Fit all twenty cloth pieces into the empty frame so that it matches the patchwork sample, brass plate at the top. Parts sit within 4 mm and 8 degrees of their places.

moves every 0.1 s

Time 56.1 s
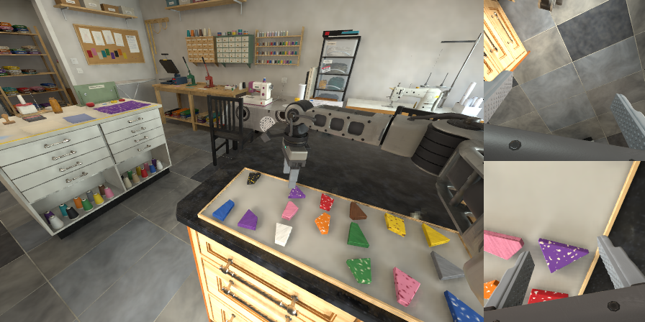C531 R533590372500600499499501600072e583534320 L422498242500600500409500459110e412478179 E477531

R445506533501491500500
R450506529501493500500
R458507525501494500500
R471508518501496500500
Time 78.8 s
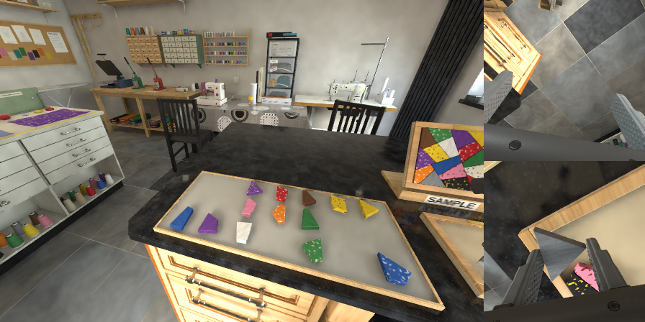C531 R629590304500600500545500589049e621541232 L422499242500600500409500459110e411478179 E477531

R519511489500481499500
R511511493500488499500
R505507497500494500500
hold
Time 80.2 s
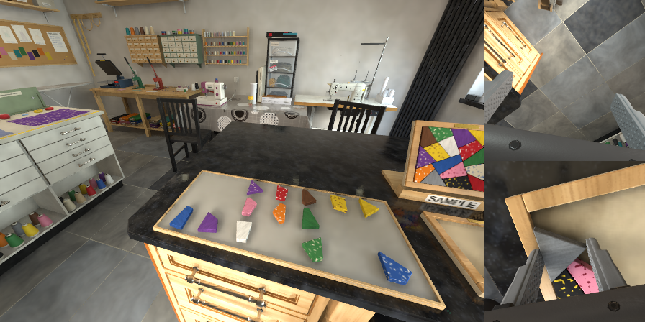C531 R635598301500600500526500597049e621541230 L422498242500600500409500459110e412478179 E477531

hold
R500500500
hold
R500500500500500500510
R500500500500500500507
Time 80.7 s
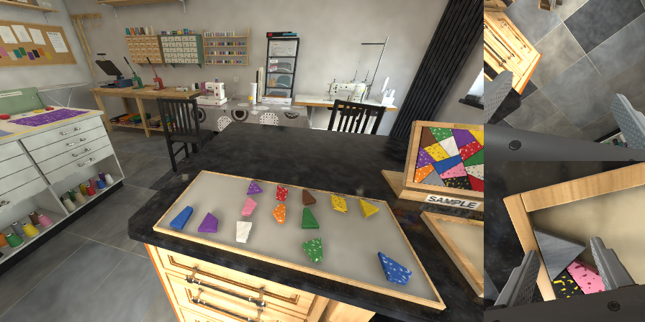C531 R635598301500600501526499597059e621541229 L422498242500600500409500459110e412478179 E477531

hold
hold
R500499500
R500493500
R498486500
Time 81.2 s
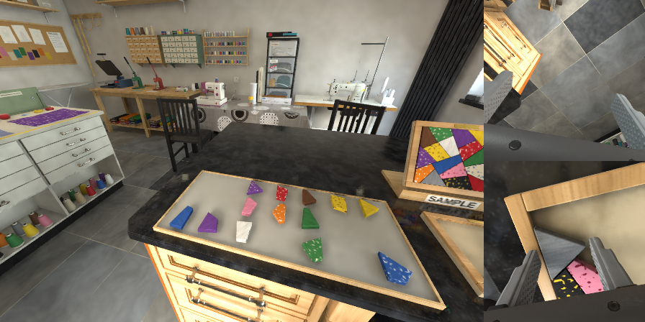C531 R635597301500600501526499597056e621541229 L422498242500600500409500459110e412478179 E477531

R493484503500502500500
R485485506500506500500
R472488512500512500500e503499510
R458490518500517500494e505500516
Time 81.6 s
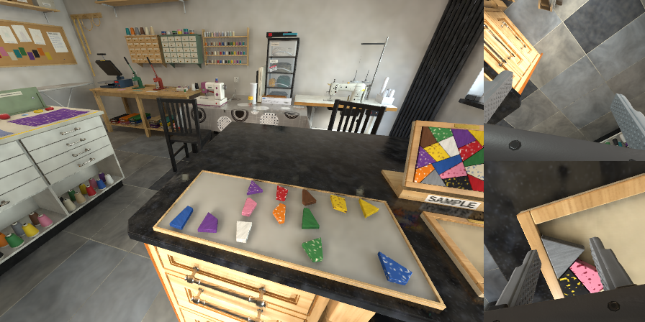C531 R628590303501600501535499594056e621539231 L422498242500600500409500459110e412478179 E477531

R447493523500521500500e506501525
R440495525500524500500e507501533
R437496527500526501500e507498541
R437499526500527501500e506498546
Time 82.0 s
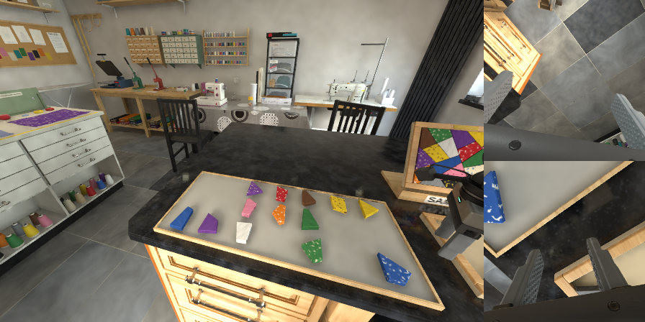C531 R603589313501600500564499576050e624540245 L422499242500600500409500459110e411478179 E477531

R437499526500526501500e502496553
R437500526500526501500e497495560
R437500527501526500500e491495563
R438501527501526500500
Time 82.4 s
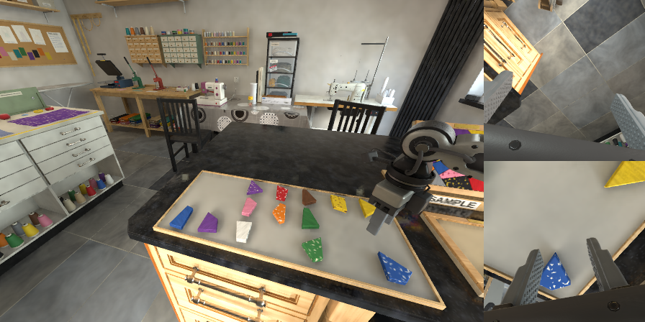C531 R576588324501600500588499547050e622537270 L422498242500600500409500459110e412478179 E477531

R438501527501527501500
R437502526500527501500
R437503526500526501500
R438505526501525501500
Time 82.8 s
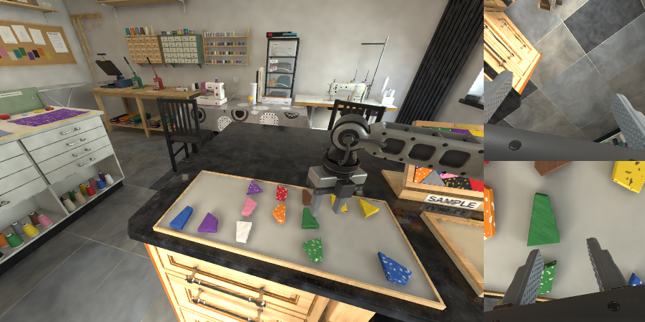C531 R548589335501600500600499509050e609536298 L422498242500600500409500459110e412478179 E477531

R444508524501523500500
R452509521501520500500e461499536
R466510515501515501500e472500524
R480511509500509501500e483502514
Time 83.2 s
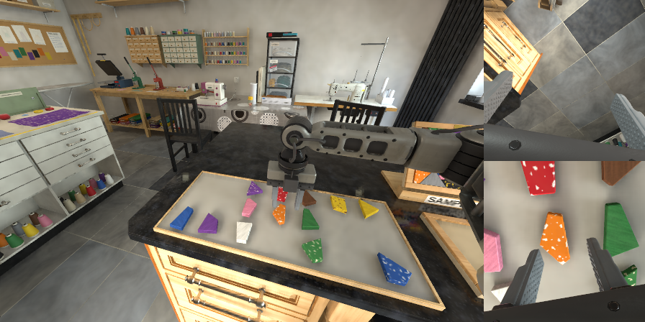C531 R528593344501600500598499480050e593537314 L422499242500600500409500459110e412478179 E477531

R492507504500504500500e492502505
Re498500501
hold
hold
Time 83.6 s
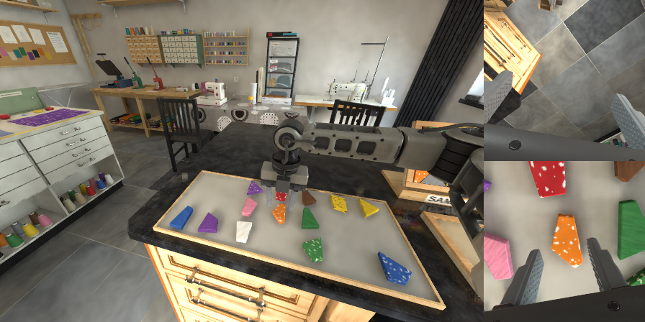C531 R525594345501600500597499477050e591536315 L422498242500600500409500459110e412478179 E477531

R500508500
R500515500
R500514500
R500508500
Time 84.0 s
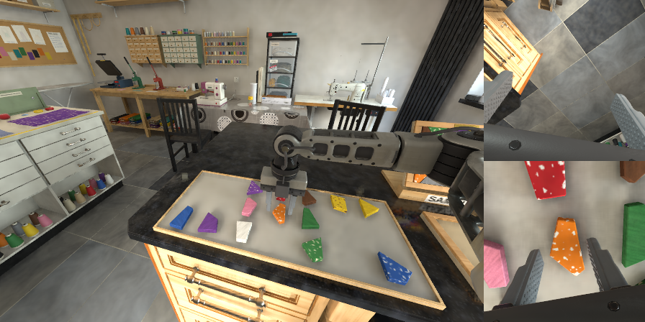C531 R525599345501600500597499477050e591538315 L422498242500600500409500459110e412478179 E477531

hold
hold
R500500500500500500481
hold
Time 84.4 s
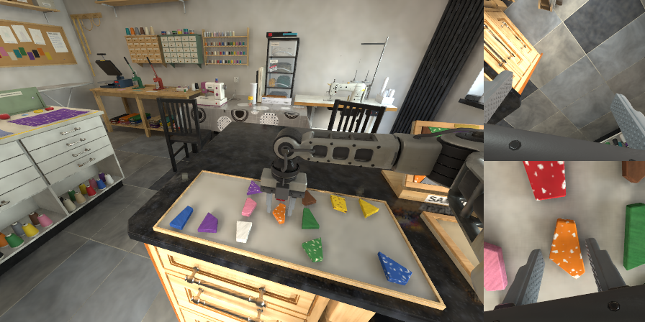C531 R525600345501600500597499477035e591538315 L422498242500600500409500459110e412478179 E477531

hold
hold
R500499500500500500494
R500494500
R500488500
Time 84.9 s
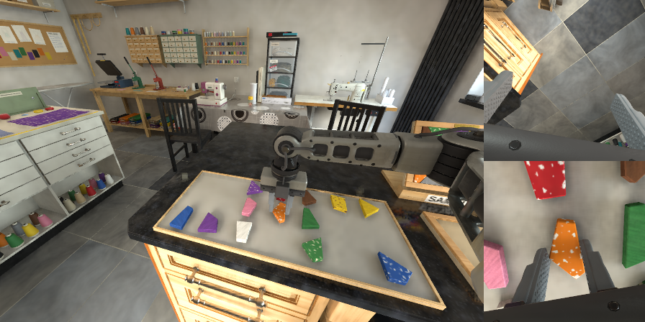C531 R525598345501600500597499477035e591538315 L422498242500600500409500459110e412478179 E477531

R500484500
R500484500
R500490500
hold
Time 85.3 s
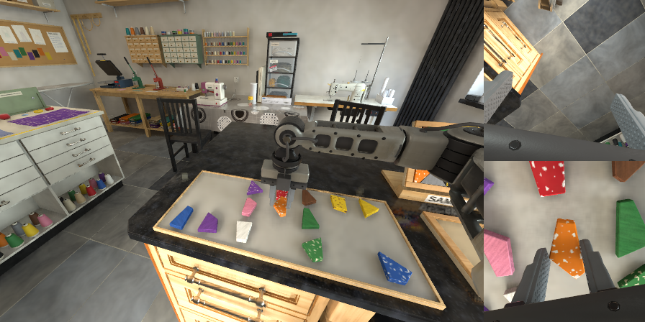C531 R525593345501600500597499477035e591536315 L422498242500600500409500459110e412478179 E477531

hold
R506494498500501500500
R514488494500502500500
R528488489500505500500
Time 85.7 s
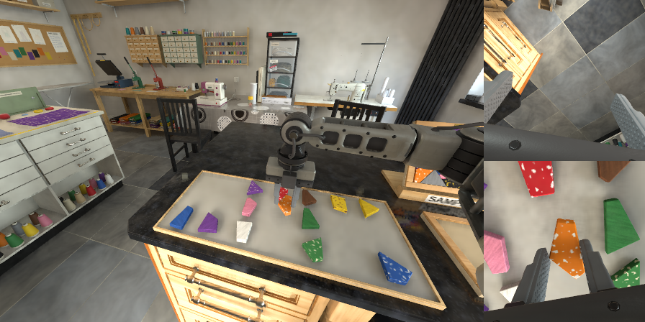C531 R529589343501600500597499475035e593536313 L422498242500600500409500459110e412478179 E477531

R540491484500507500500
R550493480500509500500
R556494477500510500500
R558496476500510500500
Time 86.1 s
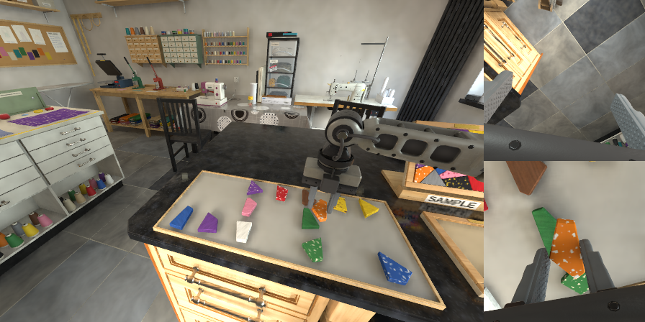C531 R552586335500600501592500462035e610536297 L422498242500600500409500459110e412478179 E477531

R559498476499510500500
R559499476499510500500
R559500477499510500500e519506440
R559500477500510499500e513509441
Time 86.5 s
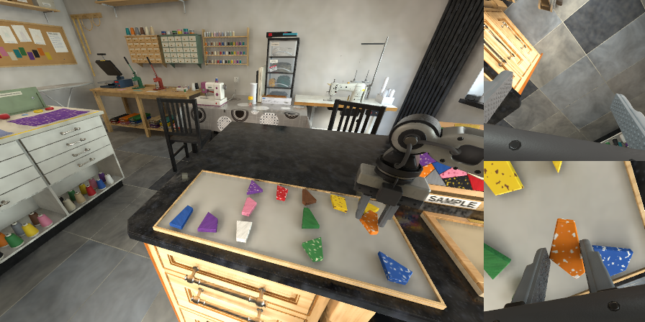C531 R578586325500600500585500448035e622536272 L422498242500600500409500459110e412478179 E477531

R558500476500510499500
R558501476500510499500
R559502477500510499500
R559504477500510500500e496505458
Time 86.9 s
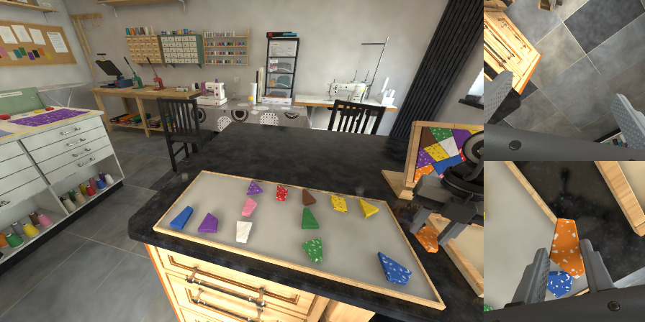C531 R603587315500600501577500436035e624539248 L422499242500600500409500459110e412478179 E477531

R558507477499510500500e495504463
R553510479500509500500e494504472
R545511482500508499500
R532513487500506499500
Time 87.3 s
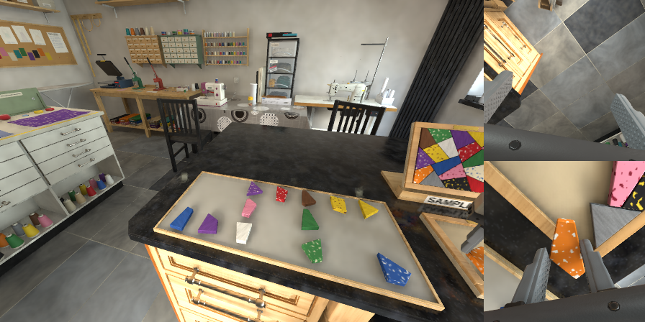C531 R625592306500600500568500426035e622542235 L422499242500600500409500459110e411478179 E477531

R520513493500503499500
R509508497
hold
hold
hold
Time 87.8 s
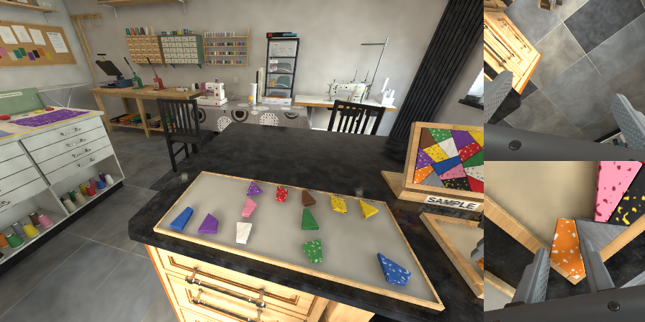C531 R628595305501600500567500425035e622542233 L422499242500600500409500459110e411478179 E477531

hold
hold
hold
R499499501
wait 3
R500503500500501500500
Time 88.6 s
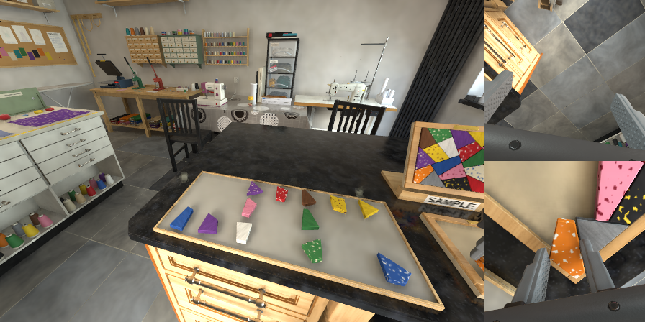C531 R628595305501600500567500425035e622542233 L422499242500600500409500459110e411478179 E477531

R501506500
R501507500
R500506500
R499505499
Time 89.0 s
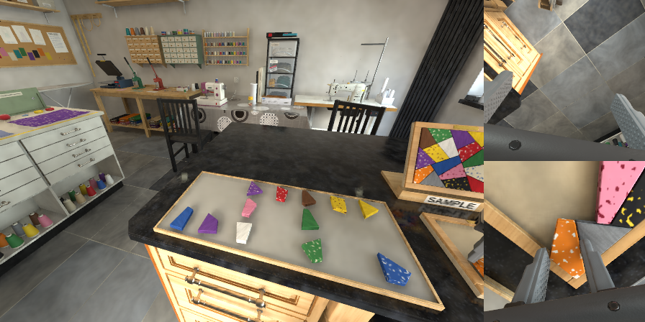C531 R628597305501600500566500425035e622542233 L422499242500600500409500459110e411478179 E477531

R499504498
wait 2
R500500500
hold
R500500500500500500510
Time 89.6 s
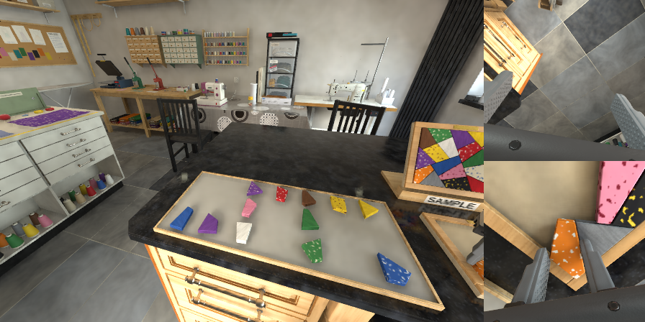C531 R628598305501600500566500425035e622542233 L422499242500600500409500459110e411478179 E477531

R500500500500500500507
hold
hold
R500499500
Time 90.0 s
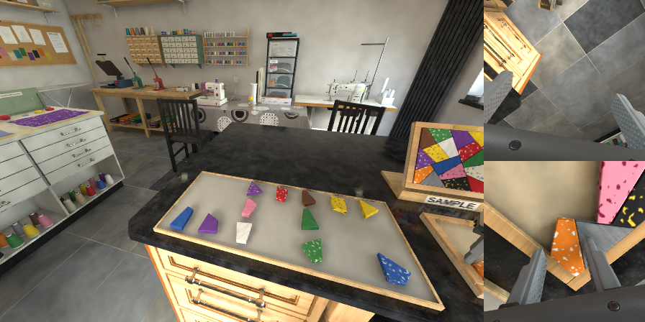C531 R628598305501600500566500425042e622542233 L422499242500600500409500459110e411478179 E477531

R500493500
R498487500e500502500
R493486503500498500500
R486488508500495500500
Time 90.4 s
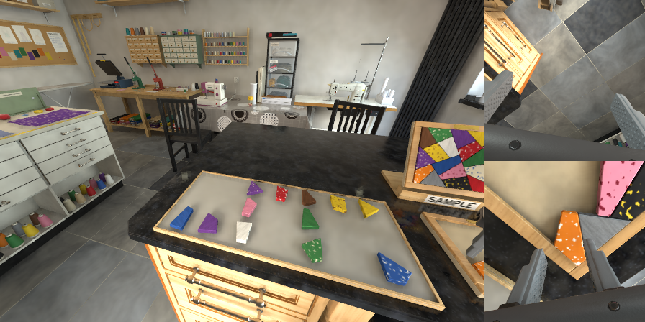C531 R626593306501600501568500426042e622542233 L422499242500600500409500459110e412478179 E477531

R472491515500490500500
R459493521499486500500
R448494525499483500500e507499532
R441494528500481500500e506499540
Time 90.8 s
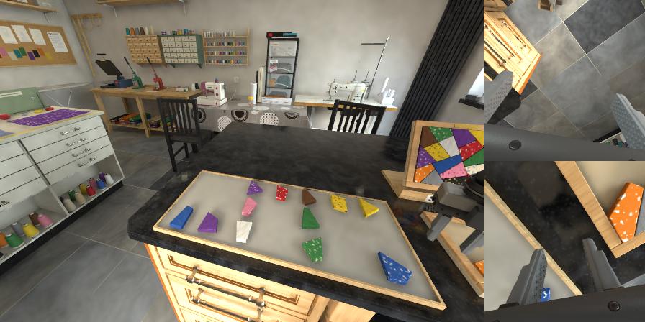C531 R607588315501600500582499443042e624539243 L422498242500600500409500459110e412477179 E477531

R437495528500479500500e503497549
R436496527500479501540e500496552
R436498525500479501540
R435498523500479500530
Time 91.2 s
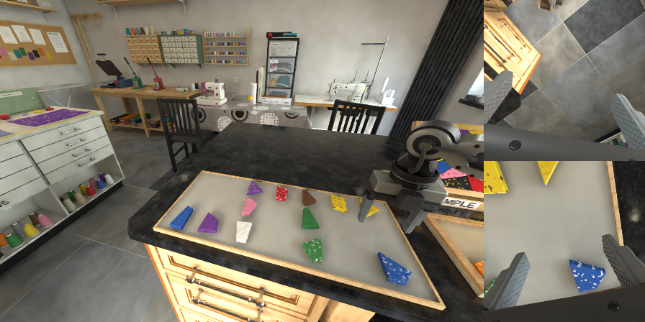C531 R579588326501600500596499471089e623539266 L422499242500600500409500459110e412478179 E477531

R434499521500480500500
R434500521500480501500
R434500520500479501500
R434500517500479501500
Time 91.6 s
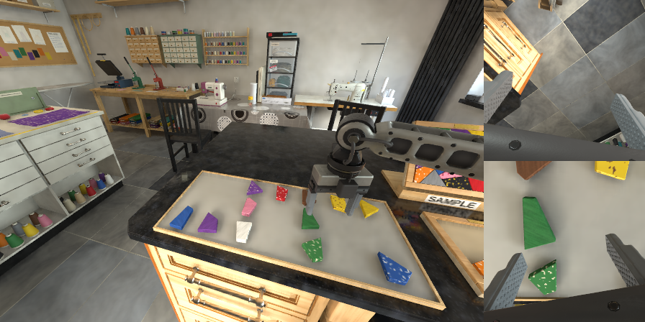C531 R550588334501600500600499502089e613536293 L422499242500600500409500459110e412478179 E477531

R433500515500480500500
R433500514500480500500e453494549
R432501513501479501500e449493543
R432501511501479501500
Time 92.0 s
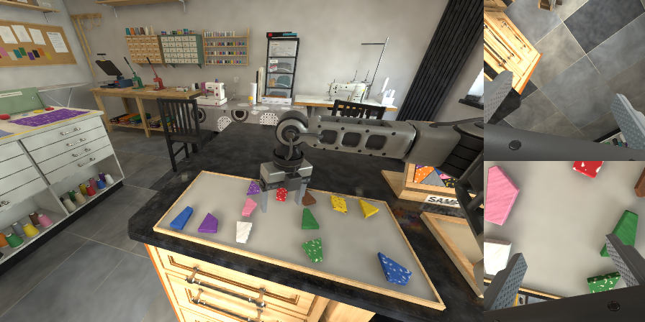C531 R521588339501600500595499533089e592534314 L422499242500600500409500459110e412478179 E477531

R432501509500479500500
R431501507500479500500
R431504505500479501500
R432505504501479501500
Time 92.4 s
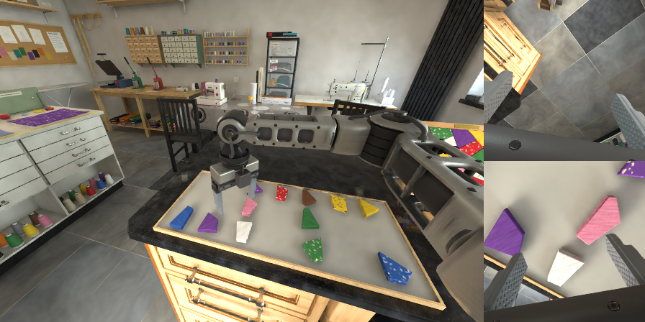C531 R491589341501600499580499560089e565534326 L422498242500600500409500459110e412478179 E477531

R432505503501480501500
R432506501500480501500
R438507499500481500500
R448508498501484500500
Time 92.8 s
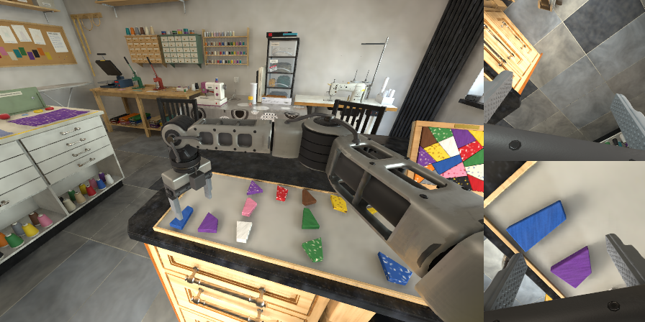C531 R463592340501600499559500580089e536536326 L422498242500600500409500459110e412478179 E477531

R464508499501489501500
R478508500501493501500
R491505501
R498502501
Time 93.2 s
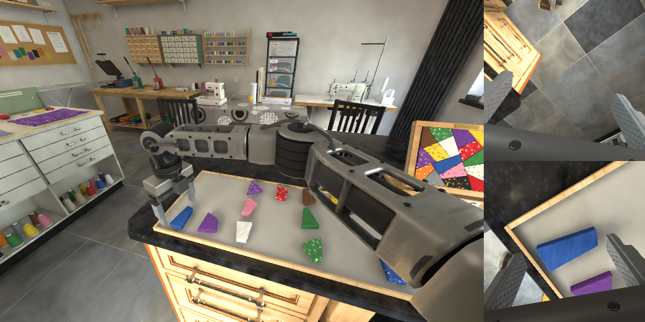C531 R455595340501600500552499585089e524537323 L422498242500600500409500459110e412478179 E477531

hold
hold
hold
hold
R500507500
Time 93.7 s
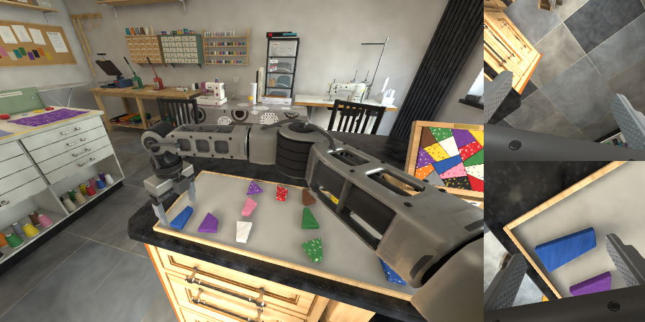C531 R455595340500600500552499585089e525537323 L422498242500600500409500459110e412478179 E477531

R500513500
R500513500
R500509501
hold
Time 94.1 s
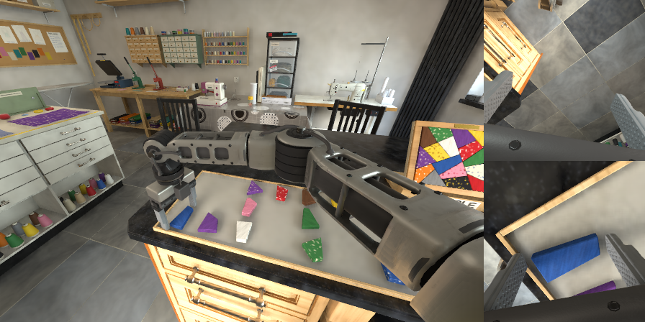C531 R455600340501600500552499585089e524540323 L422498242500600500409500459110e412478179 E477531

hold
R499500500500500500481
hold
hold
hold
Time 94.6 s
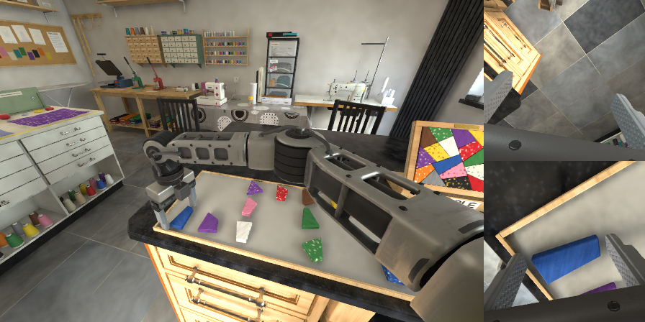C531 R455600340501600500552499585089e524540323 L422498242500600500409500459110e412478179 E477531

hold
hold
hold
hold
R500498500500500500493
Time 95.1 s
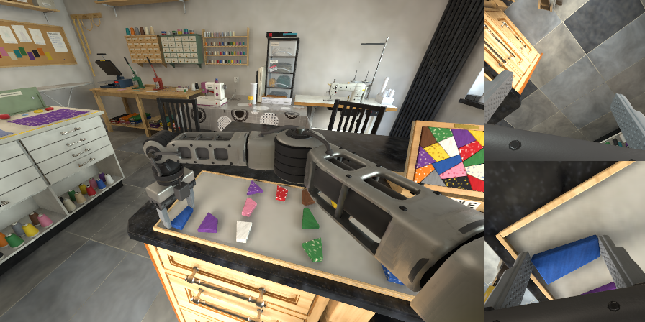C531 R455600340501600500552499585075e524540323 L422498242500600500409500459110e412478179 E477531

R500493500500500500504
R500488500
R500484500
R501484500
